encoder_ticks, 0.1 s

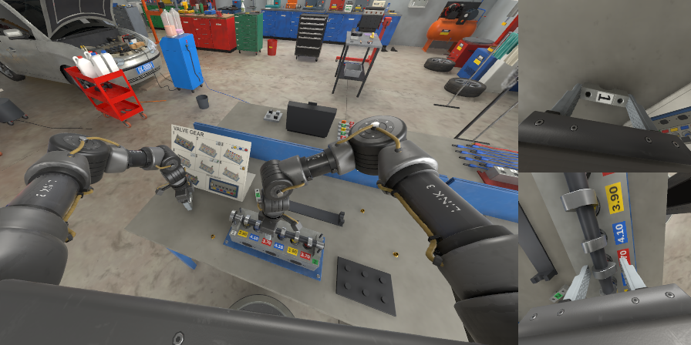R joints 87 -3 -116 102 -65 -9 117, 401 -6 108, 0 0 -100, -97 23 0, 53. L joints 78 37 -123 71 -49 3 59, 545 397 15, 0 0 -100, 93 37 0, 78. Torso joints 911. Base. Camera 128 8 738, 66 7 -75, 11 -99 0
3035,2013,724,3206,1312,1951,3380,53,2939,2472,652,2850,1488,2085,2717,78,911,0,0,2048

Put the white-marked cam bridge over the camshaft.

3035,2015,724,3208,1312,1950,3382,58,2939,2471,652,2848,1488,2086,2717,71,911,0,0,2048
